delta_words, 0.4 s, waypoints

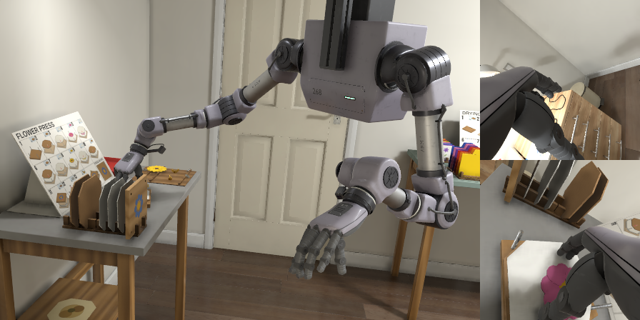R -359 569 1493, -1 100 0, -50 -1 -87, 88, tips 15 -3 124, 25 97 126, 5 102 125, -12 42 58, -28 40 53. L 182 426 761, -9 96 -28, 84 22 49, 96, tips 15 12 123, 26 -105 124, 5 -106 125, -16 -106 122, -40 -102 103. Base. Camera 606, 2 28 96, 100 -6 0

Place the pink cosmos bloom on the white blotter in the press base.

R left 16 up 24 away 11 cw 7 tipright 1 close 12t500504500i500495500m500491500r500498508l501498507 L right 0 B500500500
